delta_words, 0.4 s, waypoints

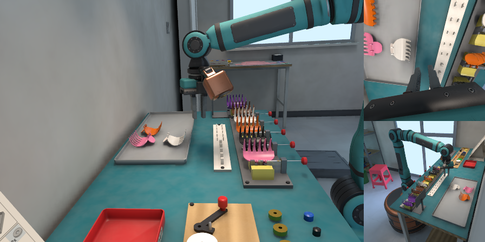R 43 255 896, -2 100 -3, 96 3 28, 19. Camera 365, -2 29 96, 100 5 0

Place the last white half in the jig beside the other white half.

R left 47 down 39 away 26 tipnear 1 cw 21 tipleft 8
